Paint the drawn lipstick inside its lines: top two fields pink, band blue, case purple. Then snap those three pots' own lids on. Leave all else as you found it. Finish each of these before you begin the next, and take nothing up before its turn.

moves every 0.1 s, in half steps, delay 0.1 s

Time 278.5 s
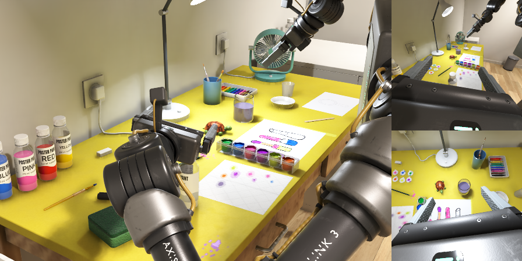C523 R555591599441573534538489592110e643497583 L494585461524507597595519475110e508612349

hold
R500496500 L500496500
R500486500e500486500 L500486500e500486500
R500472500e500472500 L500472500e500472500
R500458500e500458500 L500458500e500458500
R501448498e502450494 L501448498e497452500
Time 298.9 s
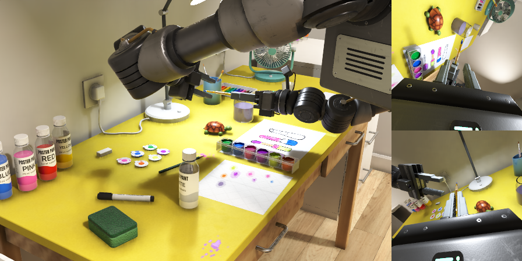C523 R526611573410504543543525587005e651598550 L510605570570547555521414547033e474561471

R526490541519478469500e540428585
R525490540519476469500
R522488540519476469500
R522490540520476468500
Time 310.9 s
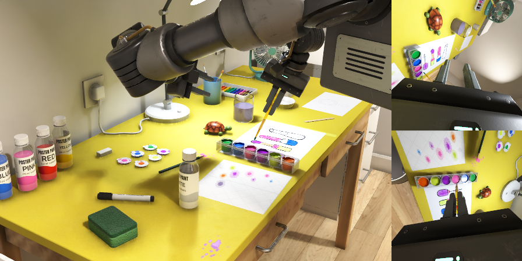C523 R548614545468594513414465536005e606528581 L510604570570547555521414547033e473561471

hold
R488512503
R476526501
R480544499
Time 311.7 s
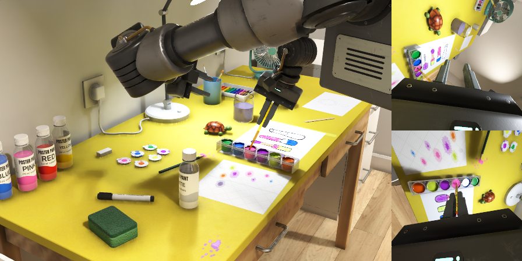C523 R544623545468594513413465536005e604535579 L509604570570547555521414547033e473561471

R507498501
R505500504
R501500508
R495500506
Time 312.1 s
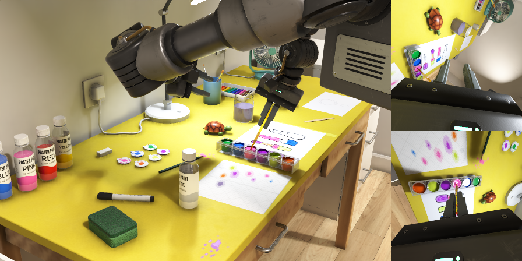C523 R545623545468594513413465536005e605536580 L509604569570546555521414547033e473561471

R492494501
R492464497
R499438502
R511450524500502500500
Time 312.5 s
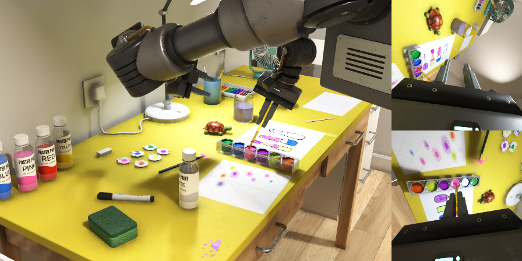C523 R544621546468594513413465536005e604534579 L510604570570547554521414547033e473561471

R524486550500506500500
R536514574500508500500
R542522589500508500500
R544522596500508500500
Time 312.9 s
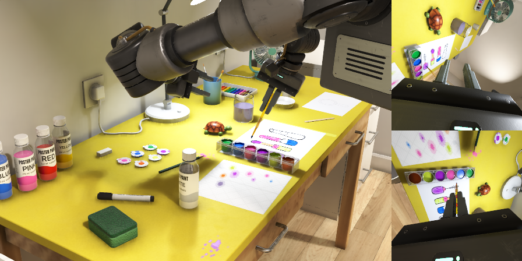C523 R547616554468594514415465538005e611530584 L510604569570546555521414547033e473561471

R544522596500508500500
R544520593500508500500
R544522593500510500500
R544522593500510500500
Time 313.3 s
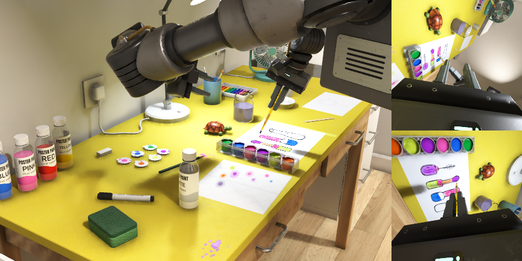C523 R556620573469594516417465543005e627532589 L510604570570547555521414547033e473561471

R540522591500508500500e555498511
R533516574500506500500e541498507
R522508550502504501500
R511504524
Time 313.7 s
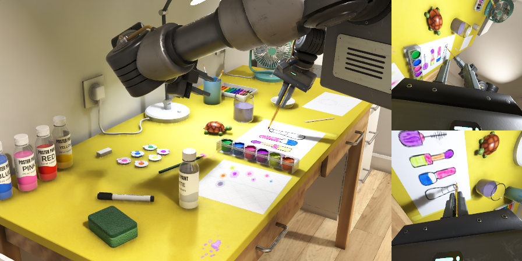C523 R564624590470594517419466548005e639532591 L510604570570547555521414547033e473561471

hold
hold
hold
hold
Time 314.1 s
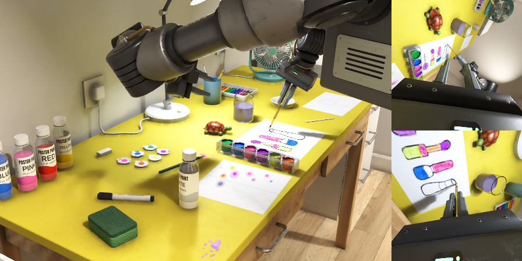C523 R566625593470594518420465548005e641533592 L510604570570547555521414547033e473561471

hold
hold
hold
hold
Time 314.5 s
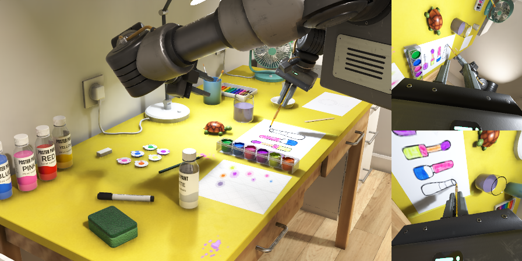C523 R566625593470594518420465548005e641533592 L510604570570547555521414547033e473561471

R502506494
R503512492
R503512492
hold
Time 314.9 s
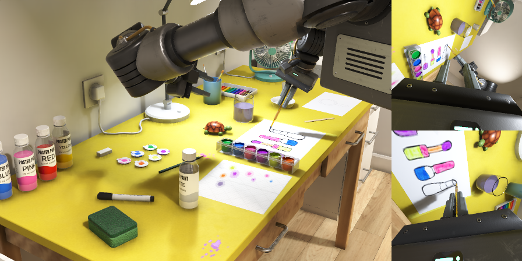C523 R566626592470594518420465548005e641533592 L510604570570547555521414547033e473561471

R501504498
hold
hold
hold
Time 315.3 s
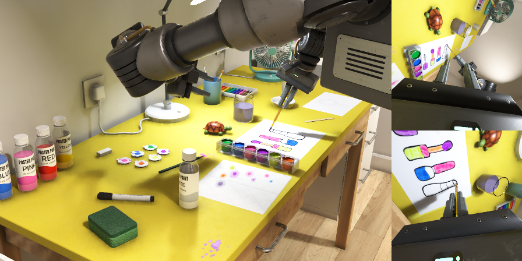C523 R566626592470593519420464548005e641534592 L510604570570547555521414547033e473561471

R507504495
R512504492
R518504486
R521504486
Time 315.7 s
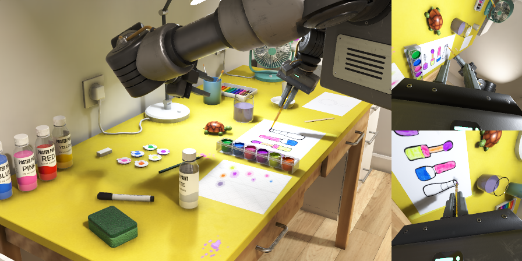C523 R567626591469593519420464548005e642534592 L510604570570547555521414547033e473561471

R523502487
R523502487
R521504489
R519504489
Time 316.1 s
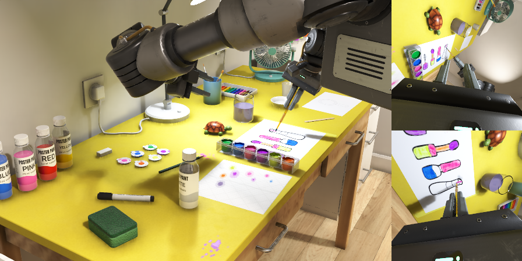C523 R570626589469593518420464548005e645534592 L510604570570547555521414547033e473561471

R513504493
R508496496
R504462498
R498428496
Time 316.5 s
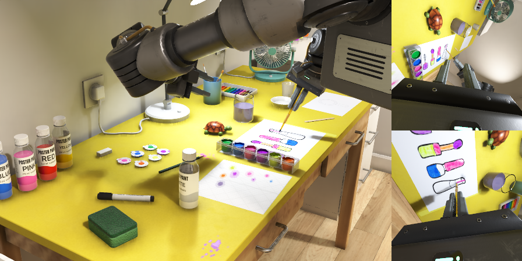C523 R573626587469593518420464548005e648534592 L510604570570547555521414547033e473561471

R481434472500498500500
R463468443498496499500
R443492414500492497500
R432496403500490500500
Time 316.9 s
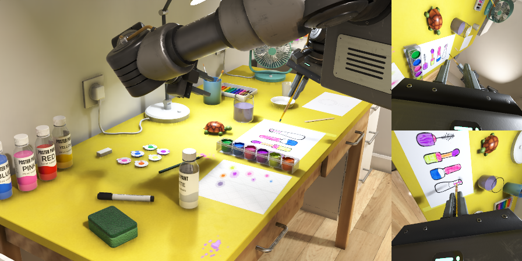C523 R570616582470594517419465547005e644527593 L510604570570547555521414547033e473561471

R428496395500488500500e386498473
R430496391500488500500
R431494394500488500500
R434494397500490500500
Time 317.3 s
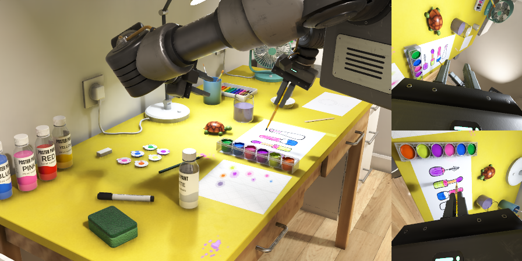C523 R556615563469594515416466541005e622527588 L509604570570547554521414547033e473561471

R446496419500492500500
R463504443
R481534472
R497562490
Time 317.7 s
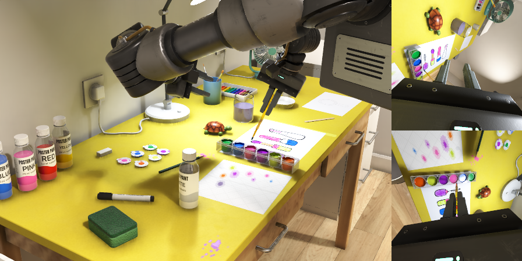C523 R545615546468594514414465536005e605528581 L509604569570546555521414547033e473561471

R503554500
R502524501
hold
R501494498500498500500
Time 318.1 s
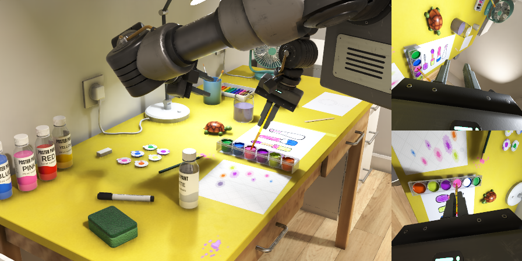C523 R545623545468594513414465537005e604535579 L510604570570547554521414547033e473561471

R501464498
R503438505500500500500
R514452531500504500500
R527490560500506500500
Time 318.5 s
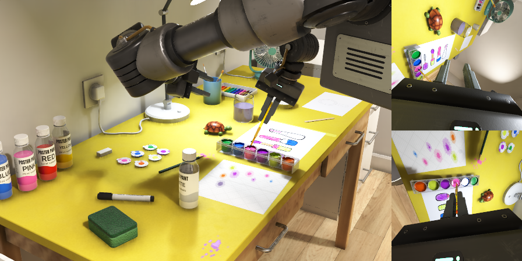C523 R545618545468594513413465536005e604531580 L510604570570547555521414547033e473561471

R542520589500508500500
R549526605500510500500
R553526613500512500500
R553526611500512500500
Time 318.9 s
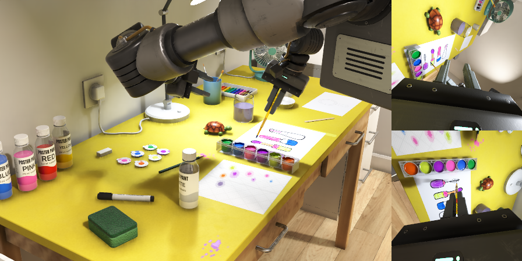C523 R552618560469594515415465540005e618531586 L509604570570547555521414547033e473561471

R553528611500510500500e591506524
R549526605502510501500e579504516
R540520585502508501500
R528514558500506500500
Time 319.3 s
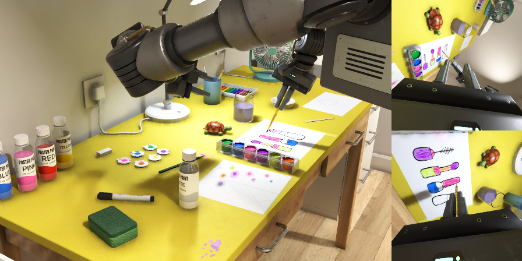C523 R562623582470594517418465546005e635532591 L510604570570547555521414547033e473561471

R514506531
hold
hold
hold
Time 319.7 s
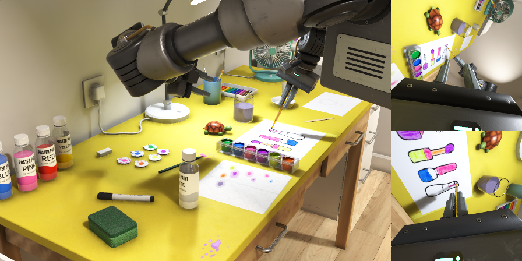C523 R566625590470594518420465549005e641533592 L510604570570547555521414547033e473561471

hold
hold
hold
hold
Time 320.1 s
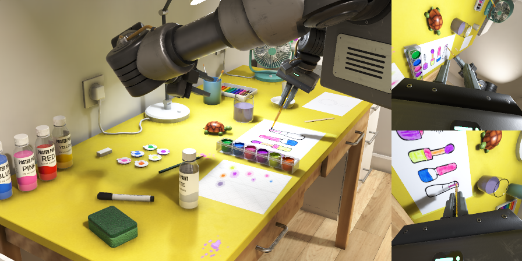C523 R566625590470594518420465549005e640533592 L510604570570547554521414547033e473561471

hold
hold
hold
hold
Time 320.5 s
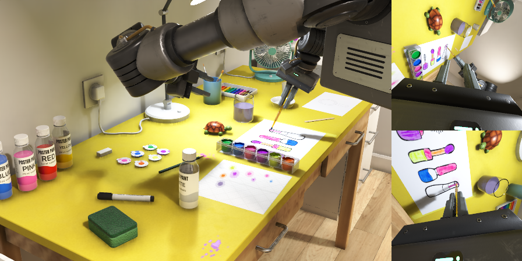C523 R566625590470594518420465549005e640533592 L510604570570547555521414547033e473561471

hold
hold
hold
hold
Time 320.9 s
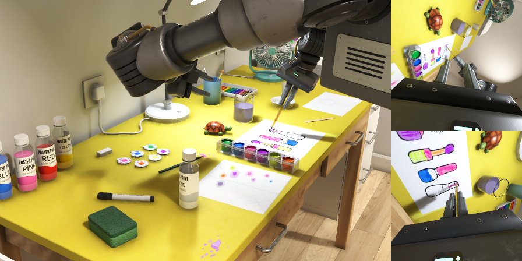C523 R566625590470594518420465549005e640533592 L510604570570547555521414547033e473561471

hold
R500506500
R501512498
hold
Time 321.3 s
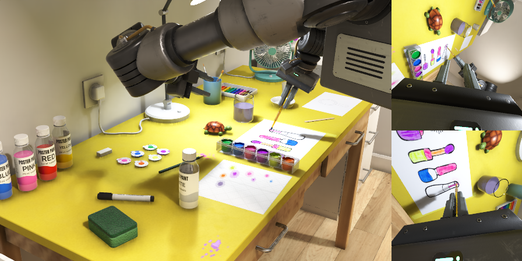C523 R566626590470594518420465549005e640533592 L510604570570547555521414547033e473561471

hold
R506504492
R513504487
R518504484
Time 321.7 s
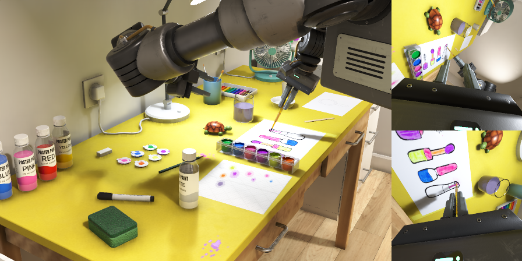C523 R566626590470593518420464548005e641533591 L510604570570547555521414547033e473561471

R522504485
R524504486
R526504487
R517504491
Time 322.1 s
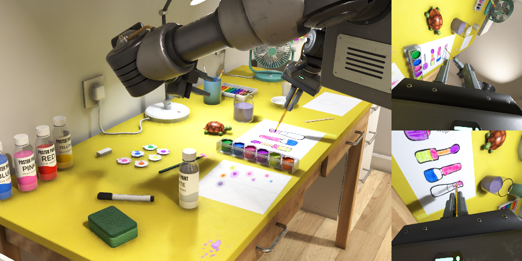C523 R569626587469593518420464548005e644534592 L510604569570547555521414547033e473561471

R511502496
R506496499
R500490503
R477490520
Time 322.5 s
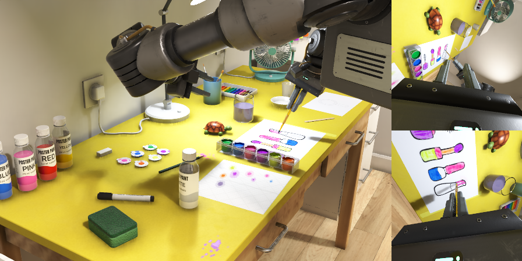C523 R572626586470594518420465548005e645534592 L510604570570547555521414547033e473561471

R458496533
R463502527
R482506514
R497508500
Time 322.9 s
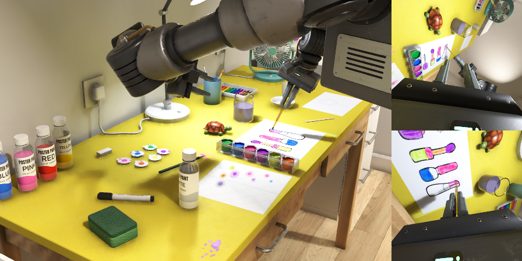C523 R566625590471594518420466549005e641533592 L510604570570547555521414547033e473561471

R503508500
hold
R503504500
R509504495
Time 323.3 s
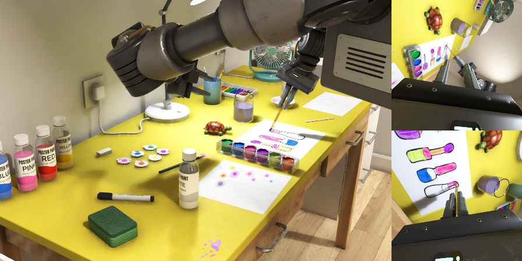C523 R566626591470594518420465548005e641534591 L510604569570547555521414547033e473561471

R516504490
R524504486
R525504484
R527502485
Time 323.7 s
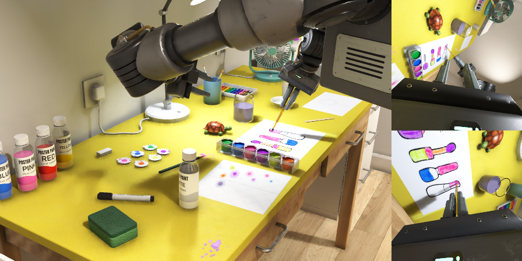C523 R568626589469593519420464548005e643534592 L509604570570547555521414547033e473561471

R524502486
R517502491
R509502495
R504492498
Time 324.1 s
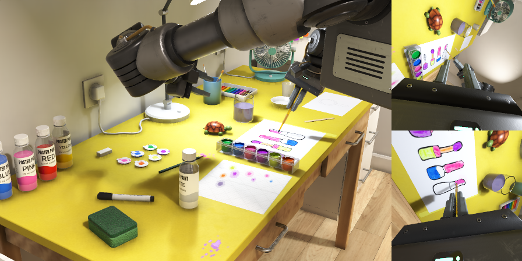C523 R572626587469593518420464548005e646534592 L510604570570547555521414547033e473561471

R499480494
R481474472500498500500
R462478445500494500500
R445480418500492500500e421492491
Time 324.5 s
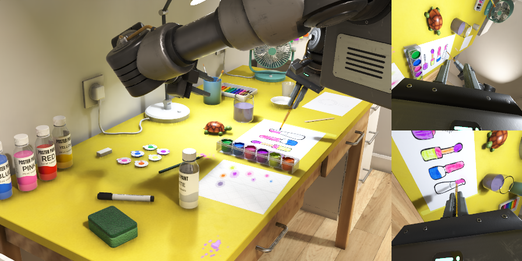C523 R571624585470594518420465548005e645532592 L510604570570547554521414547033e473561471

R436478404500490500500e401488483
R432476395501490498500
R432476395500488500500
R429476396500488500500
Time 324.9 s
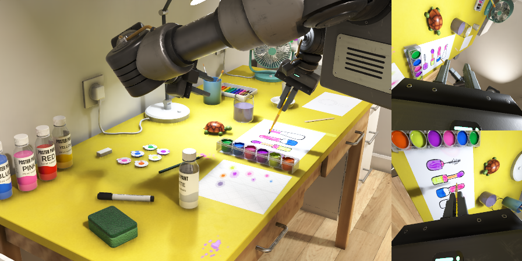C523 R560619567469594516417465543005e627530589 L509604570570547555521414547033e473560471

R436478401500490500500
R446482419500492500500
R465494444500494500500
R481528472
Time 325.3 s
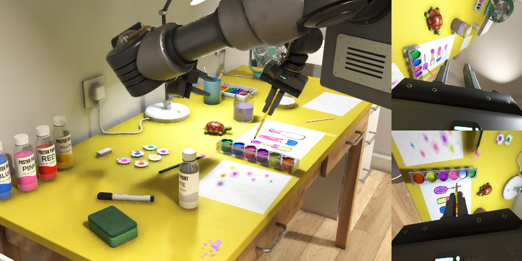C523 R547615549468594514414465537005e607529582 L510604570570546555521414547033e473561471

R496560492
R502554501
R502526501
hold
